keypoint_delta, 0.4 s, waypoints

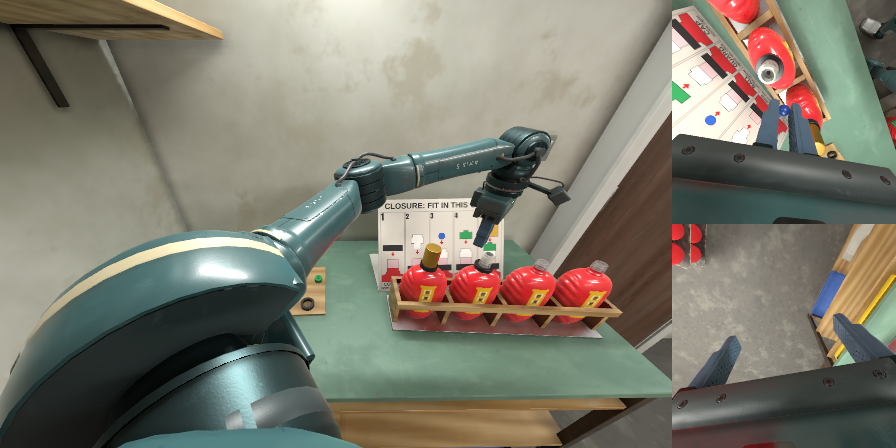R 455 246 -142, 0 100 0, -56 0 83, 110. L 336 308 417, 0 100 -1, -72 -1 -69, 13. Base. Head 56 32. Camera 589, 0 54 84, 100 0 0

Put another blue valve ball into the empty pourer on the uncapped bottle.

R500500500 L535509499504500505498500499 B500500500
